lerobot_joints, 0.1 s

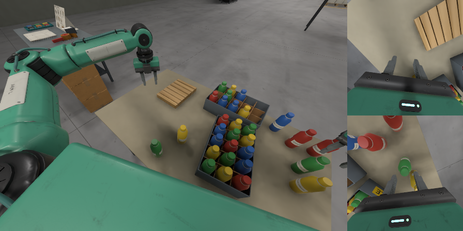R joints 125 87 -124 117 -88 91 -108, 438 -484 168, 0 0 -100, -67 -74 0, 48. L joints 93 55 -84 103 94 -97 77, 576 299 221, 0 0 -100, 47 -88 0, 48. Torso joints 583. Base. Head 18 51. Camera 126 23 588, 59 19 -78, 31 -95 0
{"right_j1.pos": 125.2, "right_j2.pos": 87.4, "right_j3.pos": -124.0, "right_j4.pos": 117.5, "right_j5.pos": -88.0, "right_j6.pos": 90.5, "right_j7.pos": -108.1, "right_grip.pos": 44, "left_j1.pos": 93.5, "left_j2.pos": 54.5, "left_j3.pos": -84.5, "left_j4.pos": 103.3, "left_j5.pos": 93.7, "left_j6.pos": -97.5, "left_j7.pos": 77.2, "left_grip.pos": 43, "t1.pos": 583.5, "forward.pos": 0.0, "left.pos": 0.0, "turn_left.pos": 0.0, "pan.pos": 18.1, "tilt.pos": 51.4}

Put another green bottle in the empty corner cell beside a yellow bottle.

{"right_j1.pos": 122.5, "right_j2.pos": 87.0, "right_j3.pos": -125.0, "right_j4.pos": 117.1, "right_j5.pos": -89.7, "right_j6.pos": 86.9, "right_j7.pos": -108.3, "right_grip.pos": 44, "left_j1.pos": 93.5, "left_j2.pos": 54.5, "left_j3.pos": -84.5, "left_j4.pos": 103.4, "left_j5.pos": 93.7, "left_j6.pos": -97.5, "left_j7.pos": 77.2, "left_grip.pos": 43, "t1.pos": 583.5, "forward.pos": 0.0, "left.pos": 0.0, "turn_left.pos": 0.0, "pan.pos": 17.9, "tilt.pos": 51.4}
